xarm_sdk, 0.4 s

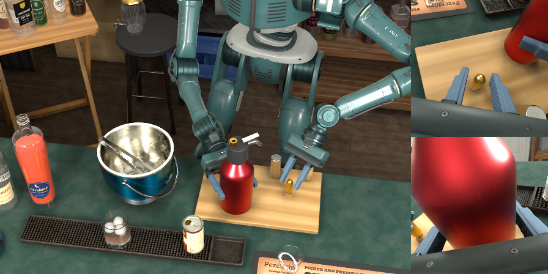R 586 110 83, 66 71 -26, 73 -68 0, 90. L 503 234 73, 67 -24 -70, -33 -94 1, 34. Base. Camera 1748 482 1467, -67 -27 -70, -36 93 -1
right.set_servo_cartesian([586.3, 109.9, 83.5, -179.6, -74.8, 46.7])
right.set_gripper_position(697)
left.set_servo_cartesian([502.6, 234.0, 72.8, 178.9, -45.4, -18.3])
left.set_gripper_position(266)
base.move(0.0, 0.0, 0.0)

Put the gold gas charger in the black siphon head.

right.set_servo_cartesian([586.6, 110.5, 83.5, -178.7, -74.7, 45.8])
right.set_gripper_position(651)
left.set_servo_cartesian([502.6, 234.0, 59.8, 178.9, -45.5, -18.2])
left.set_gripper_position(263)
